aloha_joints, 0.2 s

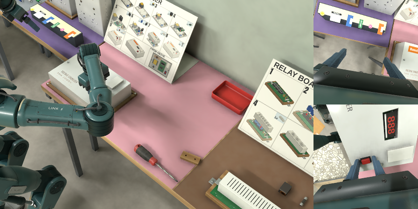R joints 80 54 -85 112 -96 90 -32, 420 -228 92, -1 -1 -100, 100 0 -1, 37. L joints 76 58 -67 126 -112 92 64, 447 219 183, 43 -1 -90, 0 -100 1, 110. Torso joints 320. Base. Camera -177 -1083 1214, 48 44 -76, 67 -74 0
[1.332, 1.012, -1.166, 2.208, -1.954, 1.613, 1.120, 1.00, 1.401, 0.946, -1.479, 1.961, -1.682, 1.579, -0.557, 0.33, 0.320, 0.000, 0.000, 0.000]

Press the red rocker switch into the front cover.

[1.332, 1.012, -1.166, 2.208, -1.954, 1.613, 1.120, 1.00, 1.399, 0.945, -1.479, 1.962, -1.683, 1.578, -0.556, 0.02, 0.320, 0.000, 0.000, 0.000]
